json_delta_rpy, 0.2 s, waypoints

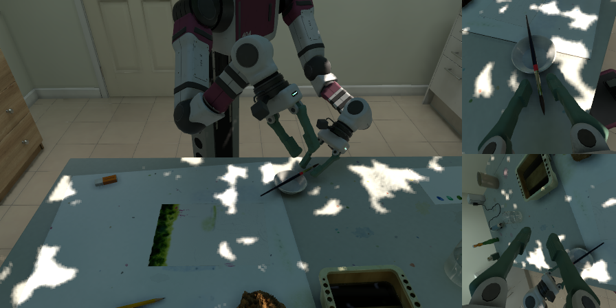R 524 -312 999, 63 8 -77, -77 -8 -64, 30. L 442 -116 773, -17 -72 -67, -98 15 9, 28. Camera 795 -776 1390, -57 54 -62, 70 71 -1

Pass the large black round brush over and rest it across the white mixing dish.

{"right": {"position": {"x": -0.1, "y": 0.1, "z": 0.0}}, "left": {"position": {"x": 1.8, "y": 10.6, "z": 23.6}, "rotation": {"roll": 0.1, "pitch": 0.0, "yaw": 0.1}}}
